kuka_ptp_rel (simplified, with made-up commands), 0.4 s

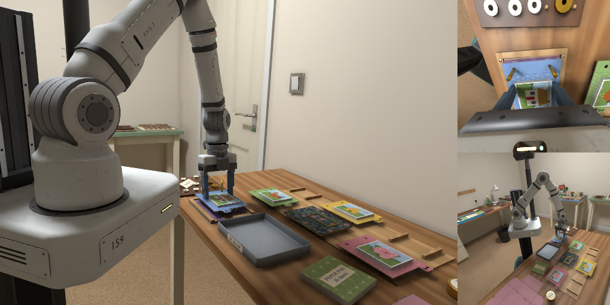R joints -77 38 123 -16 23 134, 181 401 44, 9 -8 -99, 67 75 0, 73. Torso joints 542. Base. Camera 477 -403 363, -31 93 -22, 94 32 4

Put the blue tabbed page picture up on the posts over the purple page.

PTP_REL {A1 0.03, A2 1.11, A3 -0.01, A4 -0.78, A5 -1.06, A6 0.81}
GRIP(64.8)
